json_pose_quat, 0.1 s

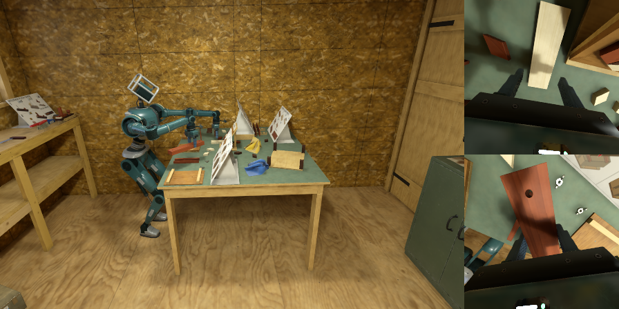R 504 -202 152, 0 -1 -100, 81 -58 0, 55. L 596 275 73, 0 0 -100, 17 -98 0, 71. Base. Camera 1095 -2000 839, -14 91 -38, 99 15 -2
{"right": {"position": [0.504, -0.202, 0.152], "rotation": [0.003, 0.889, 0.458, -0.002], "gripper": 0.055}, "left": {"position": [0.596, 0.275, 0.073], "rotation": [0.002, -0.996, -0.087, 0.000], "gripper": 0.071}, "base": [0.000, 0.000, 0.000]}

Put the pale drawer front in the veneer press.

{"right": {"position": [0.503, -0.202, 0.152], "rotation": [0.004, 0.889, 0.458, -0.004], "gripper": 0.045}, "left": {"position": [0.595, 0.275, 0.072], "rotation": [0.001, -0.995, -0.095, 0.001]}}
